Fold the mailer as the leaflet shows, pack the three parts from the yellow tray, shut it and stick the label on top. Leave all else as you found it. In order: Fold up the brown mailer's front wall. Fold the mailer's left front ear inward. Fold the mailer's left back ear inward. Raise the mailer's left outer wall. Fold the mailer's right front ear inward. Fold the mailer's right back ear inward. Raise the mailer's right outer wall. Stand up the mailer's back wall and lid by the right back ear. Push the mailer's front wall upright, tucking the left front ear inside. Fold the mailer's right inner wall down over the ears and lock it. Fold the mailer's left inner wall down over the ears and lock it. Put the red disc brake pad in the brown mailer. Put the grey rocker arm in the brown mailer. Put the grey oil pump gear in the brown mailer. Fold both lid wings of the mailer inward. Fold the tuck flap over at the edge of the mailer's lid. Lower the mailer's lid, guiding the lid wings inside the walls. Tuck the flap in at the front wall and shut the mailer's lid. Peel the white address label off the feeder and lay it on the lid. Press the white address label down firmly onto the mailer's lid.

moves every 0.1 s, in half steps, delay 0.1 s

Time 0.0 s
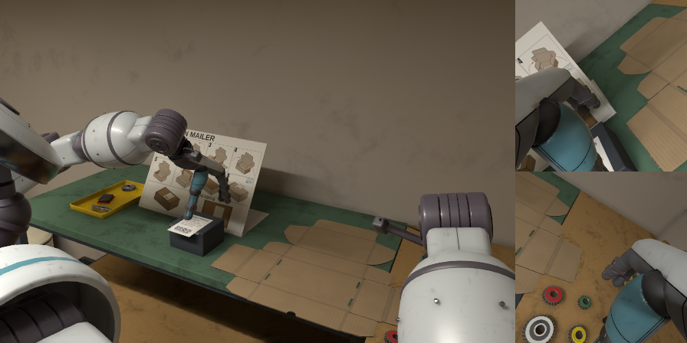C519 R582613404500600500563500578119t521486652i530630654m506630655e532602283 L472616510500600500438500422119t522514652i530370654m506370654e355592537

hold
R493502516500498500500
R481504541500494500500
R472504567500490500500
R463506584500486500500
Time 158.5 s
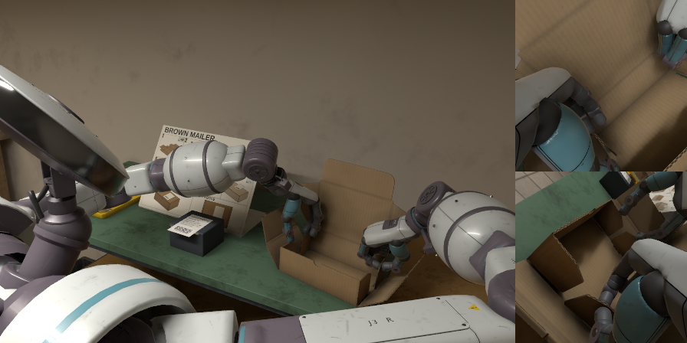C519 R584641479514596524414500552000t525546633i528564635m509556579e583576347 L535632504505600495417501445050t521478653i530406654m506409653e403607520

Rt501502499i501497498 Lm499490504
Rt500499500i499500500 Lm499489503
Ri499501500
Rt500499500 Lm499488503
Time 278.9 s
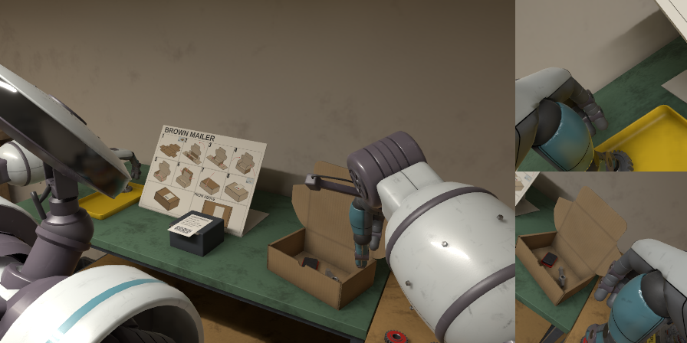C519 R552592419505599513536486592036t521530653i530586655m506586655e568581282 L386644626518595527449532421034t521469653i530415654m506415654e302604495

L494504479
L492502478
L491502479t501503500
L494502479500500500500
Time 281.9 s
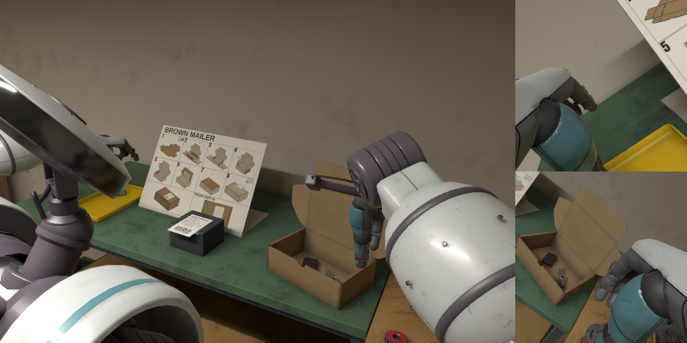C519 R552592419505599513536486592036t521530653i530586655m506586655e568581282 L383629617518595527449533421084t521513652i522371653m508446596e295598489

hold
L499506498497500503500t500492501i500503501
L497512497493498503500t500488502i500506502
L497514497491498505500t500487501i500509502
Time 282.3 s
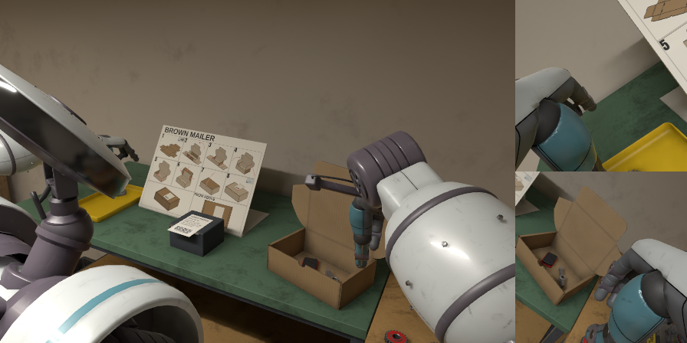C519 R552592419505599513536486592036t521530653i530586655m506586655e568581282 L383630617517595526448531420079t521509653i521372653m508446593e295598489

L497514497491498505500t500489500i500510501
L497512497492498506500t500489500i500510500
L497512497492496506500t500490500i500510500
L497514497491496505500t500491497i500510500
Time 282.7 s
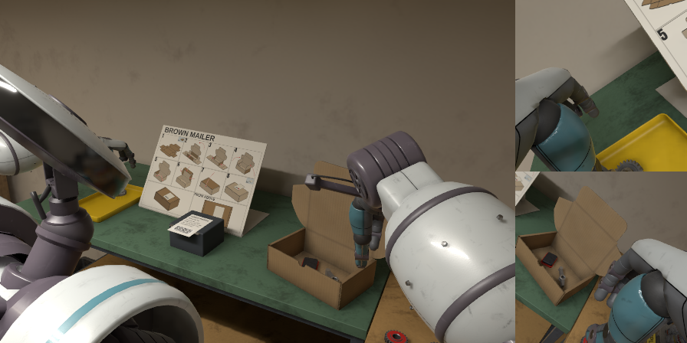C519 R552592419505599513536486592036t521530653i530586655m506586655e568581282 L382633616513597520449524417057t521494653i522386655m508446593e297599491

L497514497491498505500t501490489i500510496
L497514497491498505500t501491487i500509492
L497514497492498506500t500499497
L497516497492498506500t500500498i501504492
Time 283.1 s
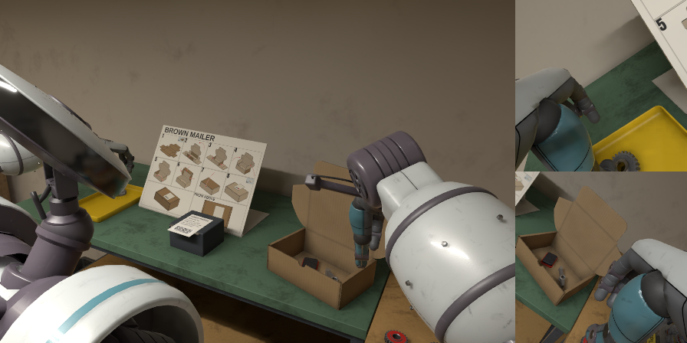C519 R552592419505599513536486592036t521530653i530586655m506586655e568581282 L381636615509599514450517415037t522481642i522400649m508446593e299600492

L497516497491498505500t500497494i501502493
L497514497489496506500t499497495i501503495
L497514497491496505500t501499498
L497514497492498506500
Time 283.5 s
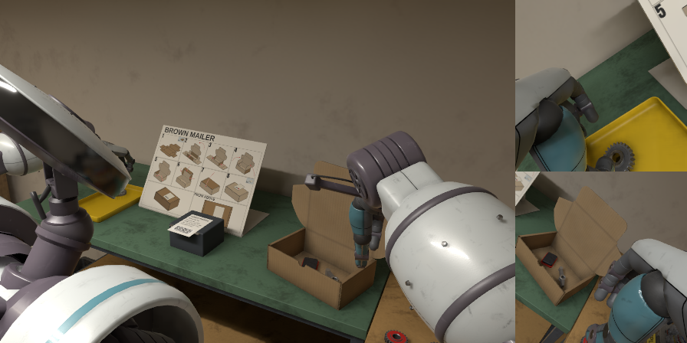C519 R552592419505599513536486592036t521530653i530586655m506586655e568581282 L381639614505600507451509413034t522479639i523404641m508446593e301601494

L497514497494498505500
L499512498495498504500
L499514498494498502500
L500514497494500502500
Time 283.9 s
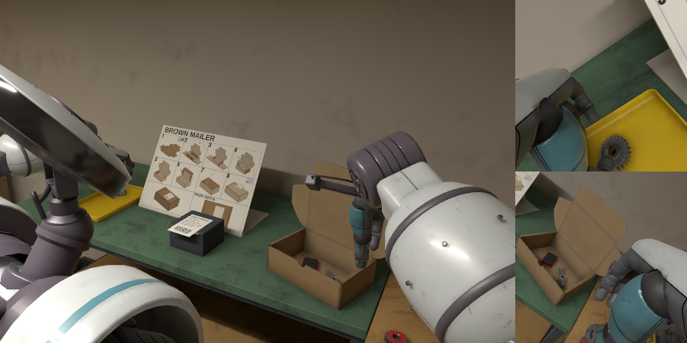C519 R552592419505599513536486592036t521530653i530586655m506586655e568581282 L380642613502600503453503412034t524479639i523404641m508446593e302602495

L499512498495500504500
hold
L500502500
hold
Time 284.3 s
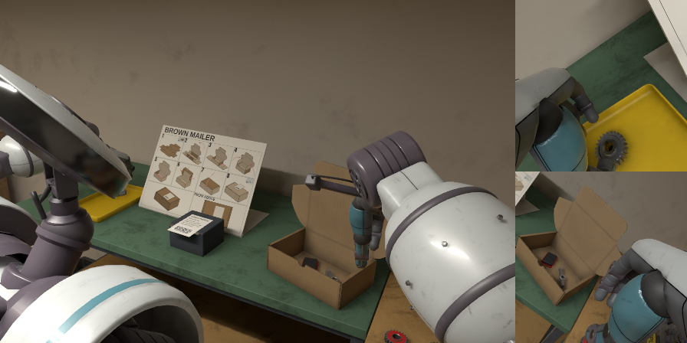C519 R552592419505599513536486592036t521530653i530586655m506586655e568581282 L380644613500600500453500412034t524479639i523404641m508446593e304603496

hold
L500502500
L499512498
L499522496
L499530496
L499534498
